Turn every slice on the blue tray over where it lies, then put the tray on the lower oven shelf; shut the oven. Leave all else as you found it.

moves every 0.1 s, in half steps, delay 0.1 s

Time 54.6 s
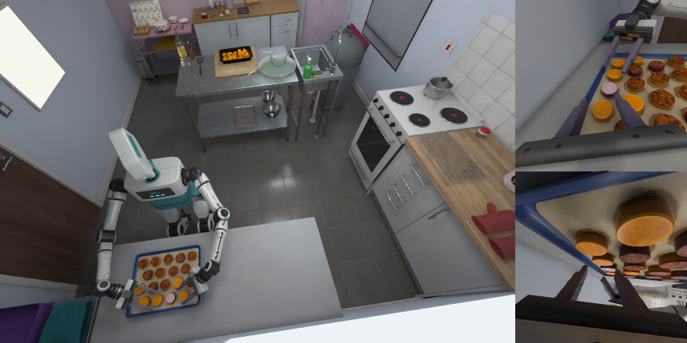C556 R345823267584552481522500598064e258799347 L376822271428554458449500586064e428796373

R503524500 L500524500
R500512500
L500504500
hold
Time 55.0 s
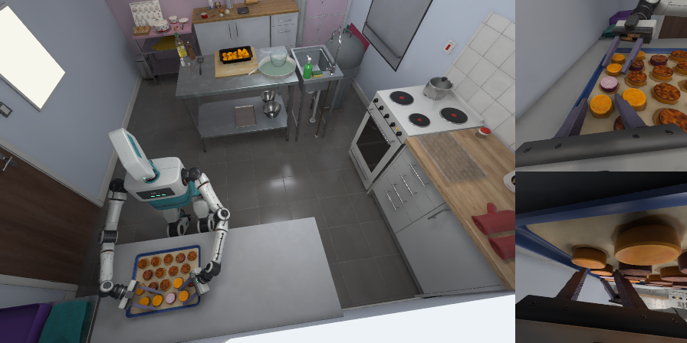C556 R345827266584551481522500598064e259802348 L376827271428554458449500586064e428798374

hold
R500500500500500500484 L500500500500500500484
hold
hold
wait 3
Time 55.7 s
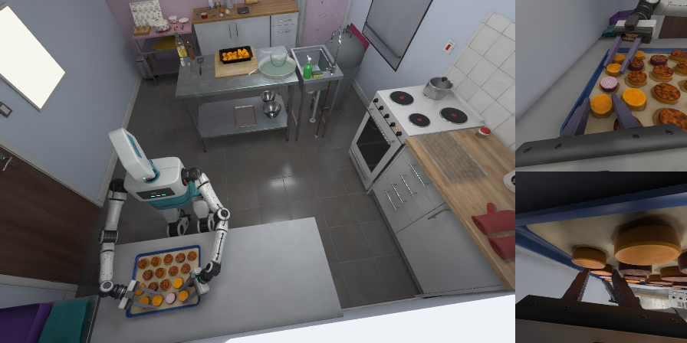C556 R345827266584551481522500598051e259802348 L376827271428554458449500586051e428798374

R500488500496498501500 L500490500504498502500
R503468500488494504500 L499468498509492508500
R503452500466480508500 L497452500527478520500
R503450500433458517500 L499450498556458538500
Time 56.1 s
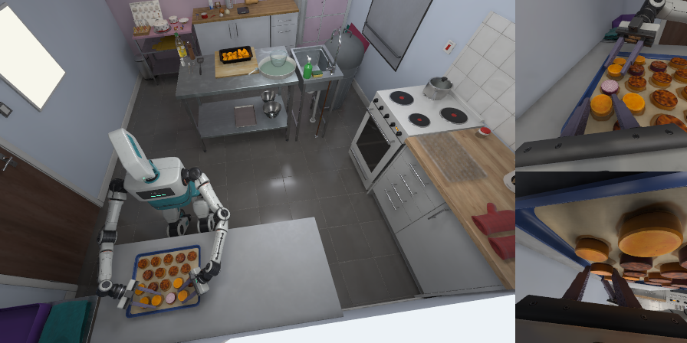C556 R345823266583552481518508598051e259801347 L376823270427553457445493583051e428797374

R502458499411444521500 L499458498577444550500
R503468500405440523500e500478493 L499470498583440555500
R502482499405438523500 L497480500583442555500
R502490499404438522500 L499490498583442555500e507492502
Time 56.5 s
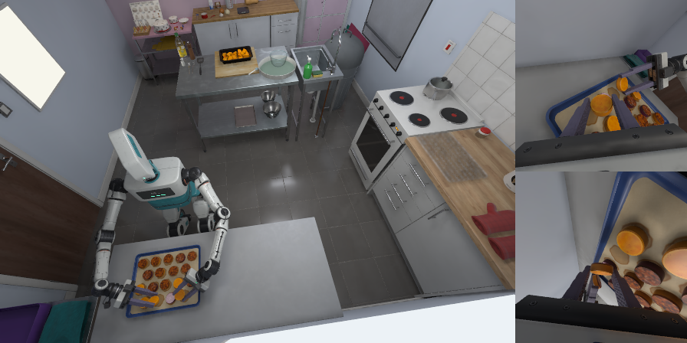C556 R346814266583553481475566571051e259796346 L375815270426551456434434536051e429794373

R504496499404438522500 L499496498585442554500e508490504
R504498499404440522500 L497498500586444556500
R503500500403438524500 L497500500586444556500
R503508500403438524500 L499510498586444556500
